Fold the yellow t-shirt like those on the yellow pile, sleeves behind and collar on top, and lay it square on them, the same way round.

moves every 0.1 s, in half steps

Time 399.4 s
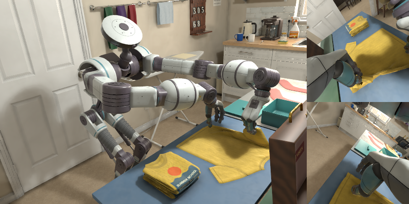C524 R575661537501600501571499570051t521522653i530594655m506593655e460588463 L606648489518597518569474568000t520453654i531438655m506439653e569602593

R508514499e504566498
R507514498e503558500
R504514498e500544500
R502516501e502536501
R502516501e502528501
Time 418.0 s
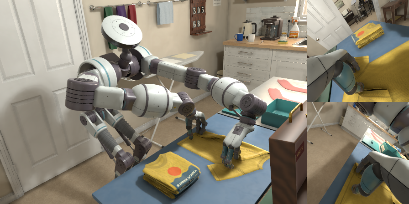C524 R545665516500600500572500570047t521524653i530591654m506591654e429578455 L575665457501600500572499570047t522475653i530408655m506409654e555609575

R508500506493500505500
R511498509493500505500
R511498509493500505500
R510498510495500506500
R511500511495500506500
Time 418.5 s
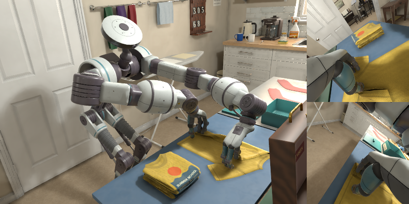C524 R547664517496600496572506570047t521524653i530591654m506591654e435574457 L575665457501600500572499570047t522475653i530408655m506409654e555609575

R514500511
R516500512
R516500512499500502500
R516500515498500503500
R517500514
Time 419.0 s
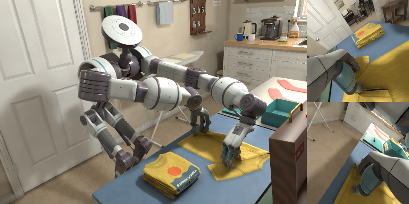C524 R551664521493600494571510569046t521524653i530591654m506591654e442571459 L575665457501600500572499570047t522475653i530408655m506409654e554609575

R517500514497500500500
R517500514497500500500
R516500515
R514500514
R514500511
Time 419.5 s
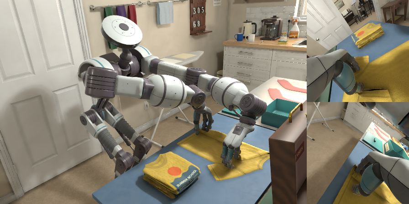C524 R555664524492599492571512569046t521524653i530591654m506591654e448570462 L575665457501600500572499570047t522475653i530408655m506409654e554609575

R514500511
R514500511
R513500513e512510502
R513500510e513522500
R513500510e511524499
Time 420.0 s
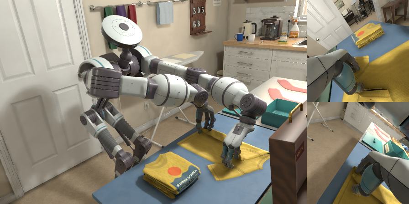C524 R559664527492599492571511569046t521524653i530591654m506591654e451571463 L575665457501600500572499570047t522475653i530408655m506409654e554608575

R511500509e510516500
R511498511500500500500e515510504 L501498498
R508502509e512504504
hold
hold
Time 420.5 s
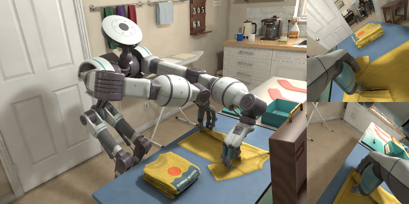C524 R561665529492599492571512569046t521524653i530591654m506591654e454574463 L575665457501600500572499570047t522475653i530408655m506409654e554609574

hold
hold
hold
R502486501501500498500t500498500i500502500m500502500 L498498499t500501500m500499500
R503470502502500497500 L498496499
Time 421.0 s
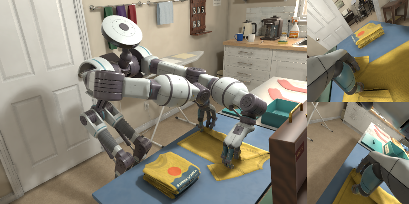C524 R562663529492599492571511569048t521524653i530592654m506592654e453573463 L575665456501600500572499570047t522476653i530408655m506408654e554608574

R503464502502500497500 L496492499
R499472502504500498500 L496490499500498500500
R494480495505500497500 L494490495
R488484486504500495500 L494492495
R480488477504500495500 L489492491500498500500
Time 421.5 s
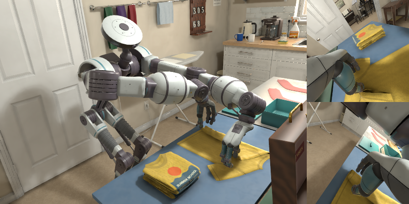C524 R560656528496600495572506570050t521523653i530593654m506593654e449572462 L573662456501600500571499571048t522476653i530408655m506408654e554608575

R472488470505500497500 L486492492
R466492463505500497500 L485492490
R462492457504500495500 L483494489500498500500
R461496459504500495500 L483494486
R464498461505500497500 L480496487500498500500
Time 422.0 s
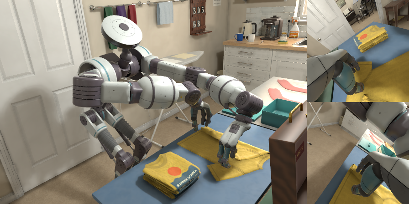C524 R551654519500600499572500570050t521523653i530593654m506593654e435575457 L569661453501600500570499572048t522476653i530408655m506408654e554607574

R467500464 L478496485
R470500466 L480498484500498500500
R471500469 L480498484
R471502469 L478498485499498502500
R469502468 L477500484499498502500
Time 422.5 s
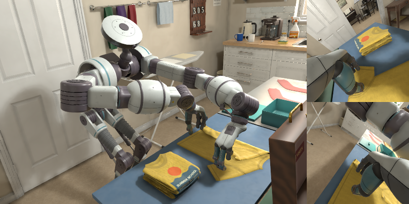C524 R544655510500600501572499570050t521523653i530593654m506593654e423578454 L563660449500600500568500573048t522476653i530408655m506408654e551607572

R470502466e458516492 L478502485500498500500
R469504468 L480504487
R469506468 L483504489500498500500e495494496
R472504468 L485502490
R471506469 L486500492500498500500
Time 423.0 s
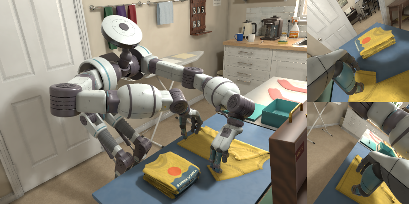C524 R536656502500600500572499570050t521523653i530593654m506593654e413581453 L559660446500600500567500574048t522476653i530408655m506408654e550606570

R469510468 L488504493
R471508469 L491504493
R482506481 L494502495
hold
R500500500
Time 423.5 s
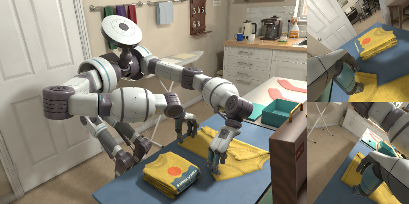C524 R531657497500600501572499570050t521523653i530593654m506593654e406583452 L557661445500600500567499574048t522476653i530408655m506408654e548606569

hold
hold
L500506500
L500512503499500502500
L503518505
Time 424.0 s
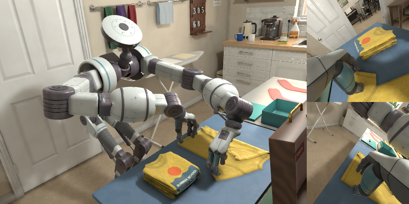C524 R531657497500600500572500570050t521523653i530593654m506593654e406583452 L557663445500600500567500574048t522476653i530408655m506408654e549607569

L502520507498500503500
L501518506
L502516504
hold
L502504501
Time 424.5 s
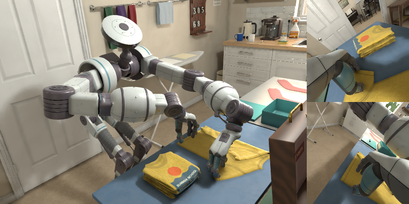C524 R531657497500600500572500570050t521523653i530593654m506593654e407583452 L557666446499600499567502574048t522476653i530408655m506408654e550610571

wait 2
L500502500
L500504500
L500506500
L500508500
L500508500
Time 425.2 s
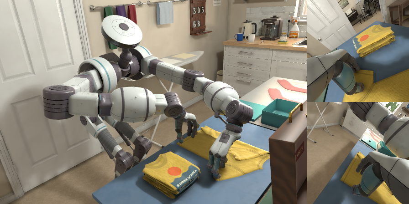C524 R531657497500600500572500570050t521523653i530593654m506593654e407583452 L557667446499600499567502574048t522476653i530408655m506408654e550611571

L500508500
Li500499499
L500506500500500500500
hold
L500506500
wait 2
L502506501t500497500i500501500m500503500
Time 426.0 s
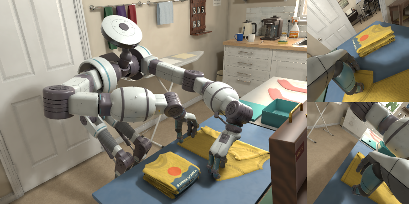C524 R531657497500600500572500570050t521523653i530593654m506593654e407583452 L557667446499600499567502574048t521476653i530408654m506408654e550611571

L503506502t500495500i500503500m500504500
L505506504m500504500
L505508504t500496500i500503500m500504500
L505508504t500496500i500503500m500504500
L503506502m500504500
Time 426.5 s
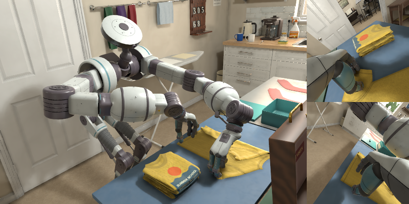C524 R531657497500600500572500570050t521523653i530593654m506593654e407583452 L558667447499600499567502574038t521471653i530411654m506413654e551611572

L505506504t500497500i500503500m500504500
L505508504t500497500m500504500
L505508504t500497500i500503500m500504500
L505506504t500497501i500503501m500504501
L506506505m500504501
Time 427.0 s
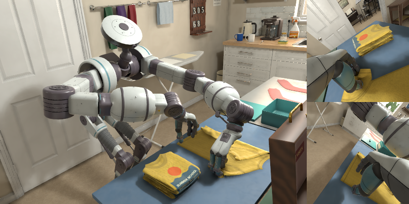C524 R531657497500600500572500570050t521523653i530593654m506593654e407583452 L559667448499600499567502574029t521467653i530415654m506419654e552612573

L506508505t500497500i500503500m500504500
L506508505t500495500i500506500m500505500
L506508505t500496500m500505500
L508508503t500497500i500505500m500505500
L506508502t500496500i500505500m500505500
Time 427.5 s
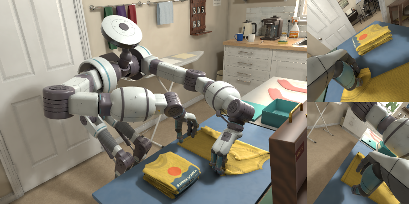C524 R531657497500600500572500570050t521523653i530593654m506593654e407583452 L560667449499600499567502574015t522460653i530422655m506427654e553612574

L505506504t500497500i500505500m500505500
L505508504t500497500i500505500m500505500
L505508504t500496500i500506500m500505500
Li500506500m500504500
Lt499497500i500506500m500504500
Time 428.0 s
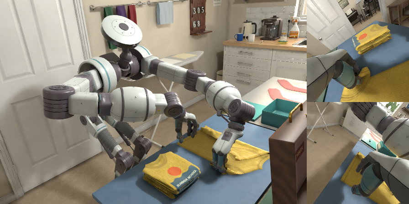C524 R531657497500600500572500570050t521523653i530593654m506593654e407583452 L561667450499600499567502574003t522455653i530430655m506434654e554612575

Lt499496500i500506499m500504500
Li500506499m500504500
Lt500495500i500506499
L501506498t500500499
Lt500493498m500502499
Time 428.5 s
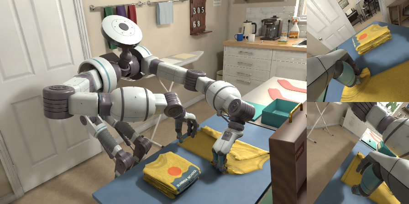C524 R531657497500600500572500570050t521523653i530593654m506593654e407583452 L561667450499600499567502574000t521454654i530434655m506438655e554612575

Lt502481494i499512495m500506497
L502506501t503470489i499518492m501509496
Lt503468487i499520491m501509495
Lm501509495
Lt503469487
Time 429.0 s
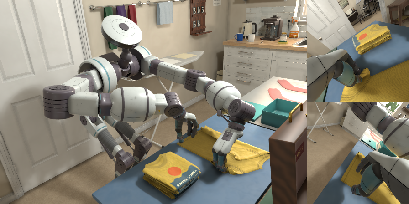C524 R531657497500600500572500570050t521523653i530593654m506593654e407583452 L561667450499600499567502574000t521453654i530435655m506439654e554612575

hold
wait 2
L503494500499498502500
L504482501498498503500e511488511
L506474505495498503500e520480516
L507470508493500505500e521482519
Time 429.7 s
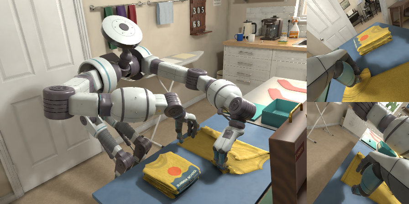C524 R531657497500600500572500570050t521523653i530593654m506593654e406583452 L562665450497600497566504575000t521453654i528435655m506439654e556610577

L510470510492500507500
L511474511494500508500
L516474512494500508500
L514476514494500508500
L518478516494500508500
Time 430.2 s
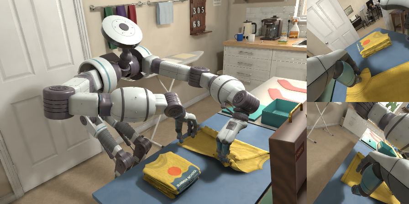C524 R531657497500600500572500570050t521523653i530593654m506593654e406583452 L565657453491599491566512575000t521453654i528435655m506439654e561609582

L519480518494500508500
L521482519493500505500
L522486520493500505500
L521488522494500508500
L523490523494500508500
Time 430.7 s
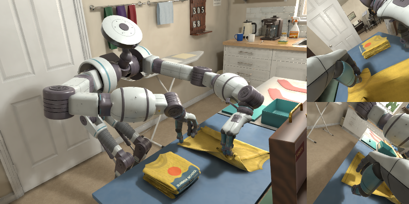C524 R531657497500600500572500570050t521523653i530593654m506593654e406583452 L570653458486598486565520574000t521453654i528435655m506439654e566611589

L525492523494500508500e516504525
L524494521495500506500
L516496512496500505500
L505498504
hold
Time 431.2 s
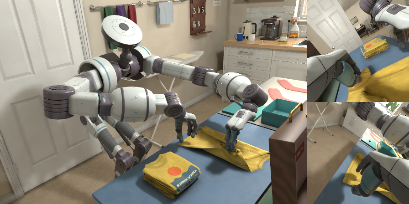C524 R531657497500600500572500570050t521523653i530593654m506593654e407583452 L574651462481596482564526573000t521453654i528435655m506439654e569612593

hold
hold
hold
Rt500502500
R502504494501500498500t500505500i500497500m500497500
R505508491504500495500t500506500i500495500m500495500
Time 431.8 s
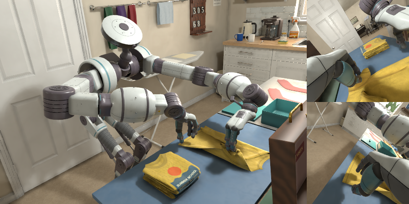C524 R531657497501600501572499570046t521525653i530592654m506592654e406583452 L574651462481597482564526573000t521453654i528435655m506439654e569612593

R507512485505500494500t500505500
R507514485505500494500t500504500i500496500m500495500
R507514485507500495500t500503499i500498500m500499500
R507516485508500493500t501511498i500493499m500497500
R506518487506500492500t500501500i500499500m500499500
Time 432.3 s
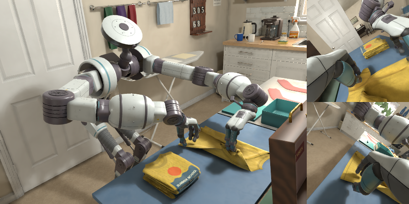C524 R533661493506600507571491570030t522535652i530584654m506586654e405588452 L574651462481597482564526573000t521453654i528435655m506439654e569612593

R503520490506500492500t500505499i500497499m500498499
R502520494506500492500t499495501i500502501m500500501
R502518494507500495500m500500501
R501516496507500495500m500500501
R500512497504500495500
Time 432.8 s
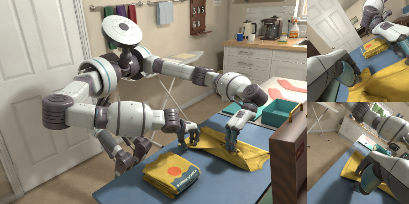C524 R534665492512599512570483569034t521531653i530586655m506586655e403593452 L574651462481597482564526573000t521453654i528435655m506439654e569612593

R498508499502500497500
R500502500
hold
Rt501499500
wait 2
R500502503501500498500t500502500i500496500m500497500
R503502505502500497500t500504500i500494499m500494499
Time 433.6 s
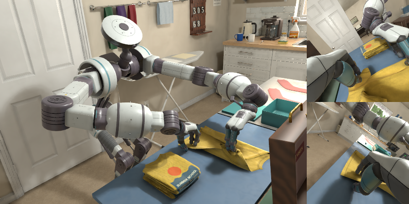C524 R534666492513598513570482569034t521531653i530585655m506585655e402594452 L574651462481597482564526573000t521453654i528435655m506439654e569612593

R505502507504500495500i500494499
R506502505504500495500t500504500i500494500m500494500
R505502504507500495500t500504500m500496500
R505502504508500493500i500496500m500496500
R505502504508502493500t500504500i500495500m500495500
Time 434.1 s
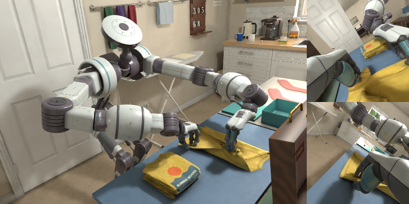C524 R535666493517597517569476568020t521537653i530577655m506577654e402596452 L574651462481597482564526573000t521453654i528435655m506439654e569612593

R505502504507502491500t500504500i500495500m500495500
R505502504509500489500t500504500i500495500m500495500
R505502504511500489500t500504500i500494500m500495500
R505502504511500489500t500504500i500495500m500495500e494516501
R505500504510500490500t500504500i500494500m500495500
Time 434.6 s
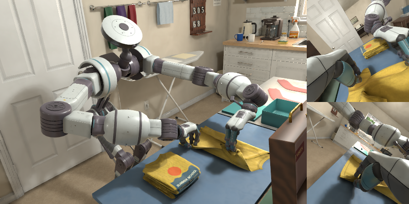C524 R537666495525594525567465565006t522543653i530569655m506569655e399600452 L574651462481597482564526573000t521453654i528435655m506439654e569612593

R503498505509500492500t500504500i500494500m500495500
R505498504506500492500t500504500i500494499m500495500
Rt500504500i500495499m500495500
R500500500501500498500t500505500m500496500
Rt500506500
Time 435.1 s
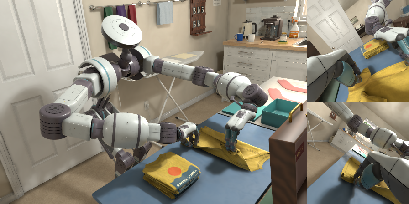C524 R538665495530591529565459564000t521546654i530563655m506562655e398603452 L574651462481597482564526573000t521453654i528435655m506439654e569612593

Rt500507499i500497499
Rt500504499i500498499
Rt501514495i499491496m500494497
Rt503524491i499484494m501491495
Rt504532486i499480491m501488493
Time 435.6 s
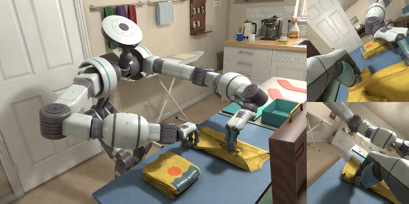C524 R538665495530591529565459564000t521549654i530560654m506562655e398603452 L574651462481597482564526573000t521453654i528435655m506439654e569612593

hold
Rm501488494
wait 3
Rt505531487
hold
hold
R503494502495500506500 L503500502
R503490505487500513500 L505500507499500502500
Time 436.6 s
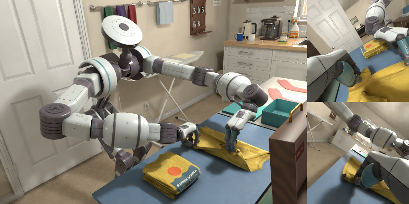C524 R538665495528592528566460564000t520549653i528560654m504561655e399602452 L574651462481597482564526573000t521453654i528435655m506439654e569612593

R508484509483500515500 L508500509
R508486509483500515500 L510500510496500502500
R510484510485500516500 L511500509496500502500
R511486509484500518500 L510502510498500503500
R514486511484500518500 L511502511496500505500
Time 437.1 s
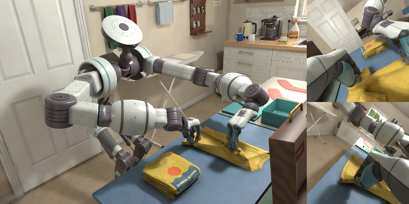C524 R539662497515598515570479568000t520549653i528560654m504561655e407590452 L577651464480596479563529572000t521453654i528435655m506439654e570614596

R514488514485500516500 L513502513496500505500
R516490515485500516500 L516504515496500505500
R516492515485500516500 L516504515495500503500
R519494515483500515500 L518508516495500503500
R518494516483500515500 L518510516495500506500
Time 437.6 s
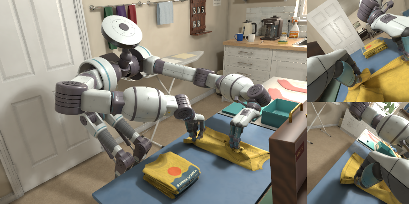C524 R543660500501600501572498570000t520549653i528560654m504561655e420579454 L580652468476594476562534571000t521453654i528435655m506439654e572617600

R518496516485500516500 L516510515495500506500
R518498516485500516500 L516512515495500506500
R518502516485498516500 L516514515495500506500
R516504515484498518500 L516518515495500506500e503514512
R516504515483500515500 L514516511493500505500
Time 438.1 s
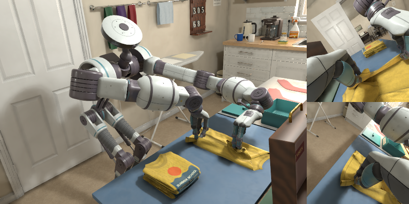C524 R547660503487598488570518569000t520549653i528561654m504561655e435568458 L584655471471591471560541569000t521453654i528435655m506439654e573622603

R516504515483500515500 L513516510493500505500
R513508513485500516500e558484523 L508518509493500505500
R511508511485500516500e550500517 L507520508495500506500
R510512510485500516500e548516513 L506520505496500505500
R511510509483500515500e548520513 L506516502496500505500
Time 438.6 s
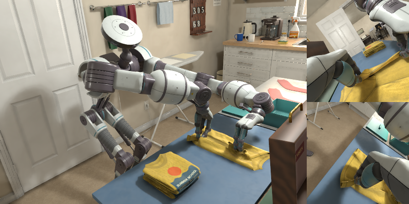C524 R549661506475594476567535565000t520549653i528561654m504561655e449565463 L586659473467588467558546567000t521453654i528435655m506439654e572626604

R508512506483500515500e543522511 L502514501495500503500
R506512505486500514500e540522511 L500514503496500505500
R502508504491500511500e523516506
hold
R500498500
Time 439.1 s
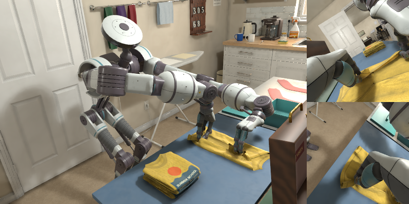C524 R550663507464587466562550561000t520549653i528561654m504561655e456570465 L587662474464586465556550566000t521453654i528435655m506439654e572629605

hold
hold
hold
hold
L500500500
hold
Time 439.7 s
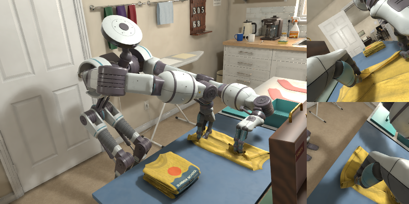C524 R550663507464587466562550561000t520549653i528561654m504561655e457570465 L587662474464587465556550566000t521453654i528435655m506439654e572629604

hold
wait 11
R502500504495510496500e494508495
R505500507492520491500e489514491
R504498508490524490500e491512493
R505496507489524489500e492510494
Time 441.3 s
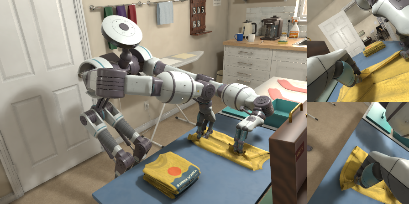C524 R551663507464587466569549553000t520549653i528561654m504561655e455572464 L587662474464587465556550566000t521453654i528435655m506439654e572629605

R505500507489526489500e497516495
R505502509490526490500e501510498
R507500508490526490500
R505500509489524491500 L500502500
R505500507487524490500e508500503
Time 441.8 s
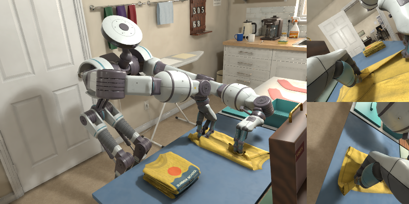C524 R552663509464587466584546529000t520550653i528561654m504561655e456572465 L587662473464587465556550566000t521453654i528435655m506439654e572629604

R504502508489524489500e507524498
R504504508490526490500e507522498
R505502507490526490500e510508503
R507504508490524490500e513516503
R505504507489522491500e511536499 Le502498501
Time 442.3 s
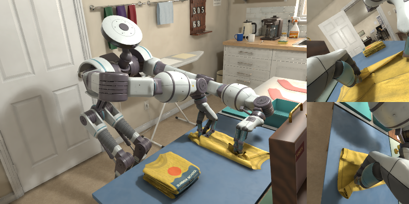C524 R554664511464587466592539505000t520550653i528561654m504561655e458576464 L587662473464587465556550566000t521453654i528435655m506439654e572629604

R503502505492516494500e505528497
hold
hold
hold
hold
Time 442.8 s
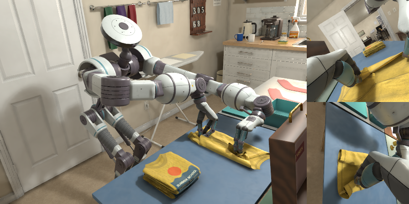C524 R554664512465587466593537497000t520550653i528561654m504561655e459580464 L587662473464587465556550566000t521453654i528435655m506439654e571628604

hold
hold
hold
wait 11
R500500500502500497500t504524490i501486494m502494496 L498500499502500497500t503475490i501516493m500505497
R500498500504500495500t503502497i501506500m501511500 L498498499504500495500t502495496i502498498m499490500
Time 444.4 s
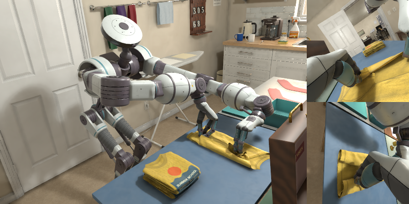C524 R554664512466588466593536497000t520550653i530561654m504562655e459580464 L587662473465587466557549566000t521453653i529435655m506439654e571628604

R498498499507500495500t501480500i501527501m500526500 L498496496505500494500t500516500i501482501m500480501
R498498499507500495500t501476501i500532501m501530500 L498496496505500494500t500523500i500478500m500475501
R497498498505500494500t500473501i500521500 L497498498505500494500t500526501i499479500m500482500
R498496499505500494500t500485500i500512499 L497500498507500495500t500513500i500487499m500487500
R498496499509500492500t500493500 L497500498508500493500t500504500i500494500
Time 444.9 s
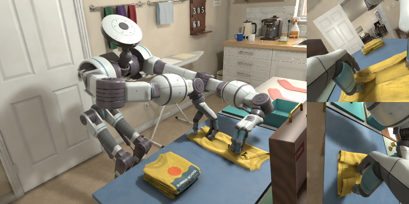C524 R554663512470591471595531499049t521523653i530591655m505593655e454581462 L586662473470591470559542568046t521476653i530409654m506411654e572625604

R498496499510502490500t500498500 L497498495508500493500
R498496496510502487500e467520484 L497498495507500491500
R497494498510502487500 L495498496507500491500
R497494498511502489500 L497500498509500492500
R498490499511504489500 L497496498509500492500
